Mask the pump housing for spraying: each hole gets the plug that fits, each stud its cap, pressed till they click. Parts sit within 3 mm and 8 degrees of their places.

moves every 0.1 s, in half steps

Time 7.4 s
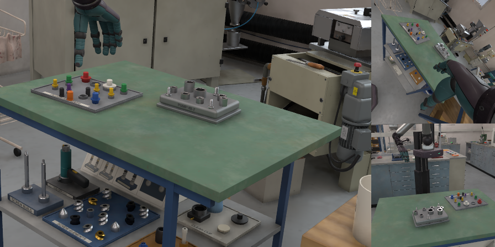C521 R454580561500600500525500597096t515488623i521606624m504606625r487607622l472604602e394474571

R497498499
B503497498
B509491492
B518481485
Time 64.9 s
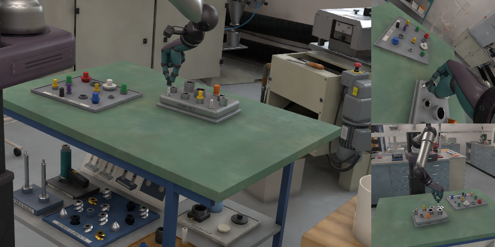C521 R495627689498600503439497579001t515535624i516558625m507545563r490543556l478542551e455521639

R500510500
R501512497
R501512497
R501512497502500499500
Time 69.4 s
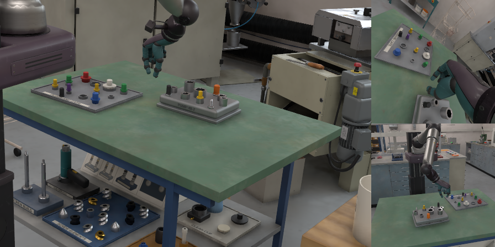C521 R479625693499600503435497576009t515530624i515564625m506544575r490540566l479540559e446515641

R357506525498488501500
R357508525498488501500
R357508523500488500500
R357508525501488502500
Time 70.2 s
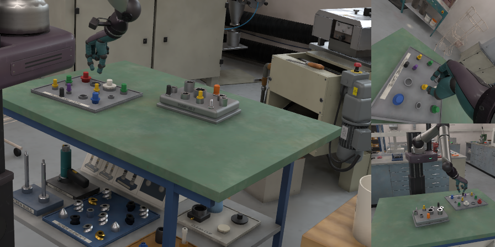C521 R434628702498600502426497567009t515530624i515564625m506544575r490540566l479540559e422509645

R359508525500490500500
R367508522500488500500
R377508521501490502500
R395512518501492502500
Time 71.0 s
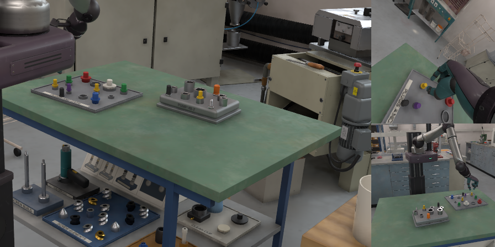C521 R404633708497600501420497560009t515530624i515564625m506544575r490540566l479540559e406512646

R496516499
hold
hold
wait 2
R501502497
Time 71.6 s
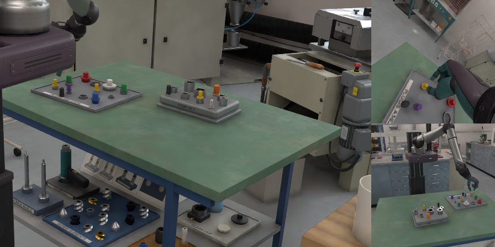C521 R404635708498600502420497560009t515530624i515564625m506544575r490540566l479540559e406513647

R503514497
R503526497
R503536495
R501536497t500504500i500495500
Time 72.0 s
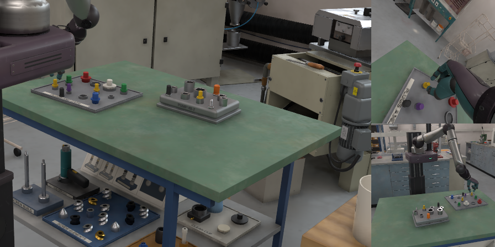C521 R405638708498600502420497560009t515530624i515564625m506544575r490540566l479540559e407516648

R501530496
R501522497t500505500i501495500
Rt500504500i501495500
Rt500504500i501495500
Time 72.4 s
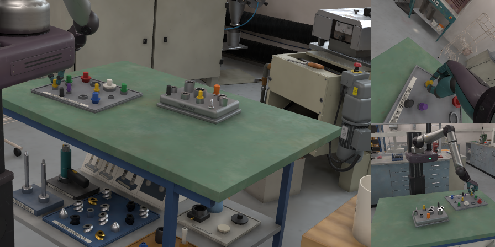C521 R405642708497600502420497560002t515534625i516559626m506544575r490540566l479540559e408519649

Rt500504499i500496499m500500499r500500499
Rt501509497i501491496m500500497r500500497l500500498
Rt501514495i502486494
Rt502514495i503486494m500500497r500500497l501500497
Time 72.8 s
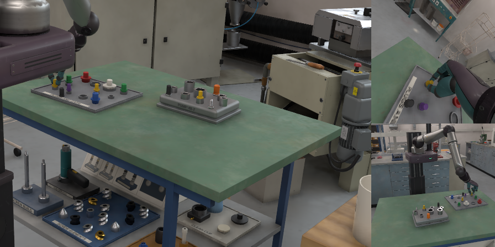C521 R405643708497600502420497560000t515536624i516557625m507544572r490540564l478540558e408520649

Rt502515494i503485494m500500497r500500497
Rm500500497r500500497l501501498
R499496496t502515495i502484494m500500497r500500497l500500498
R499490496
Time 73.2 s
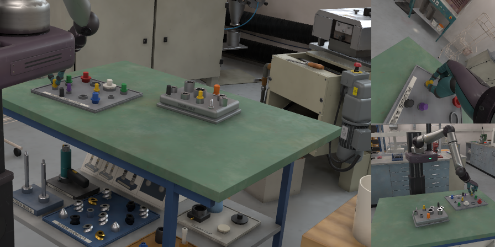C521 R405643708497600502420497560000t515536624i517557625m507544569r490540561l479540555e408520649

R503478497t502516495m500500497r500500497l500500498
R510454497m500500497l500501498
R528440496m500500497r500501498l500501498
R564438491500502500500t502516494m500500497l500501498
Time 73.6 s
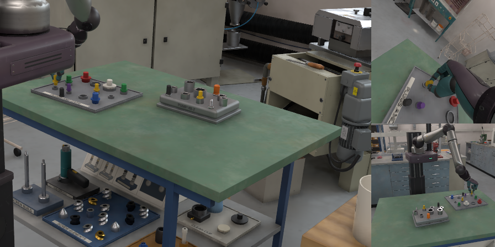C521 R406638708497600502420497560000t515536624i516557625m507544565r491540558l479541552e407516647

R601450488500504500500
R629464485500506500500m500501498r499501499l500501499
R642476485500506500500
R646482484501506502500
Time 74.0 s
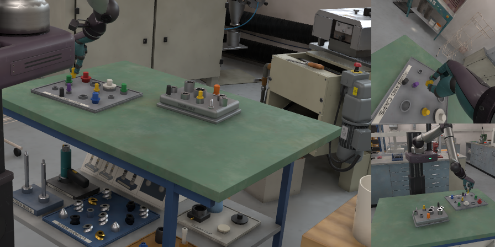C521 R422631706498600502422497562000t515537624i516557625m507545563r490541557l478542551e415512646

R648484484500506500500r500502499
R648486484500506500500
R648484484500506500500
R646486484
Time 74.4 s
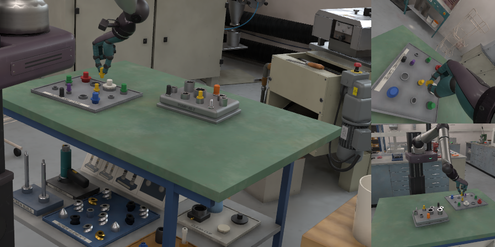C521 R445629704497600502424497565000t515537624i516557625m507545563r490543556l478542551e427514646

R648486484500506500500
R648484484
R648486484500506500500
R646486484500506500500
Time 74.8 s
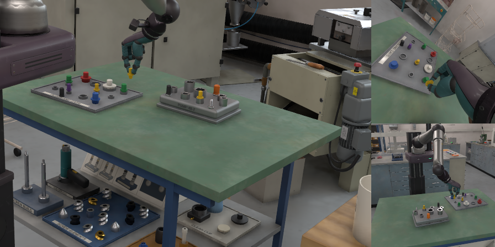C521 R468627702497600502425497567000t515537624i516557625m507545563r490543556l478542551e439519645

R641486483500506500500
R633488484
R619492484502504499500
R601498488502504499500
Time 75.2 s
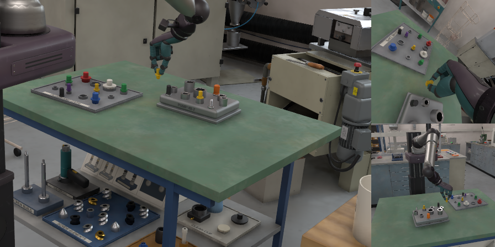C521 R489625699497600502427496569000t515537624i516557625m507545563r490543556l478542551e452526641

R577506491
R548516493500504500500
R526520496
R510516497
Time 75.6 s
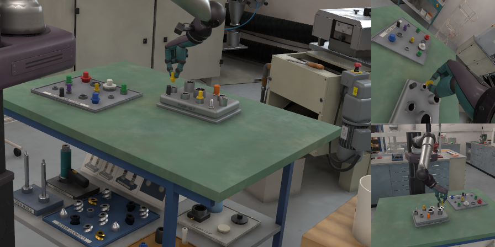C521 R499627698497600502429496570000t515537624i516557625m507545563r490543556l478542551e459532639

R503510497
hold
R499502498
hold
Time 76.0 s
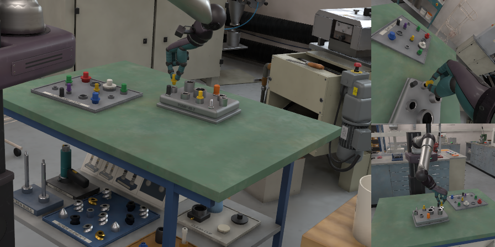C521 R499629698497600502429496570000t515537624i516557625m507545563r490543556l478542551e459533639

hold
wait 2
R500500500499500503500
R501502502495500504500
R503508501
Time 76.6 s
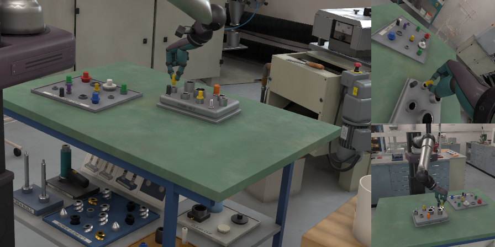C521 R499629699497600502429496570000t515537624i516557625m507545563r490543556l478542551e460534639

R502510499
R501514497
R499512498
R499514498
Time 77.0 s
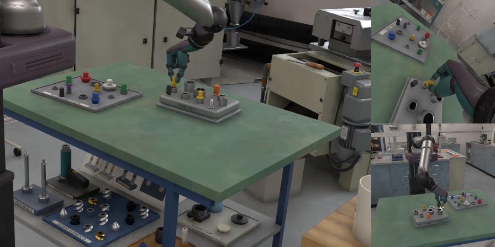C521 R499631699496600500429497570000t515537624i516557625m507545563r490543556l478542551e461537639

R499514498
hold
hold
hold
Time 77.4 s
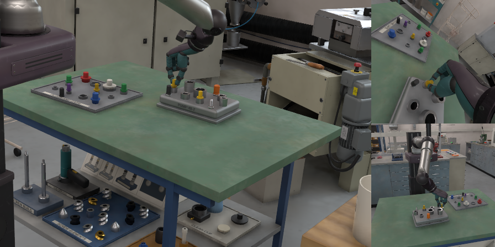C521 R499633699496600500429497570000t515537624i516557625m507545563r490543556l478542551e461539638

hold
R499504498t502518493i503481492
R499514498
R499524498
R499528498
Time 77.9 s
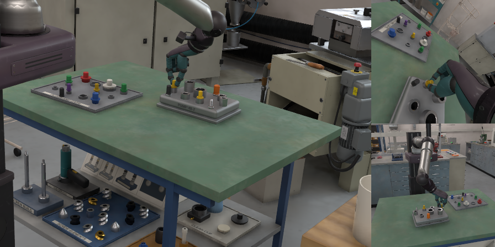C521 R499634699496600500429497570000t515537624i516557625m507545563r490543556l478542551e461540638

R499532496
R499534496498500501500
R499528496
R499516496
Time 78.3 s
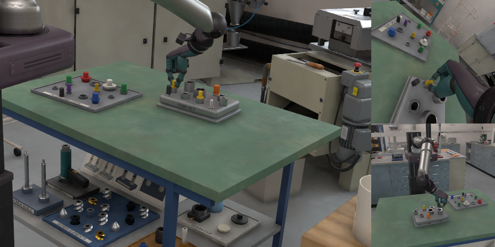C521 R499635699496600501429496570000t515536624i516556625m507545563r490543556l478542551e462542638

R499504496498500501500
R499494496
R499490496
R499490496
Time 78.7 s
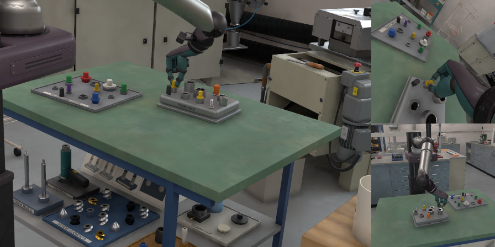C521 R499634699495600500429497570000t515536624i516556625m507545563r490543556l478542551e461541638

hold
hold
hold
Rt501512496i502489496
